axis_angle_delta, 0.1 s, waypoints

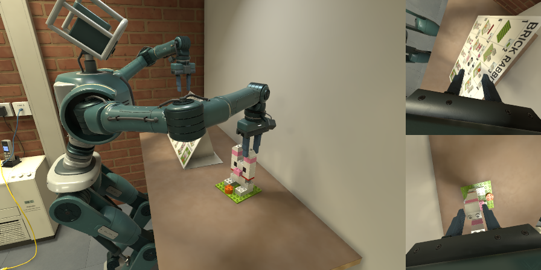R 534 -301 933, -1 1 -100, -96 -29 0, 40. L 406 162 1076, 0 0 -100, 96 28 0, 40. Base. Camera 163 -903 1287, 28 88 -39, 95 -31 0

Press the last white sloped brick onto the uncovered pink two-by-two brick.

right position: -0.1 -0.5 1.8; rotation: 0.99 0.10 0.06 0.3
left position: 0.1 -0.1 0.0; rotation: 0.85 0.52 0.10 0.8
base: 0.0 0.0 0.0
